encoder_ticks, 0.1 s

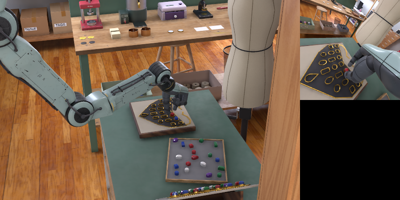R joints -9 25 78 14 -69 -14, 714 176 64, -5 9 -99, 91 41 -1, 10, tips 19 35 148, 21 77 150, 8 53 86, -13 49 77. Torso joints 766. Camera 53 -1232 993, 32 81 -49, 92 -39 -3
1944,2334,2939,2213,1261,1886,10,19,35,148,21,77,150,8,53,86,-13,49,77,766

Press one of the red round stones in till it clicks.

1919,2338,2963,2129,1194,1901,11,19,35,148,20,77,150,8,53,88,-13,48,79,766
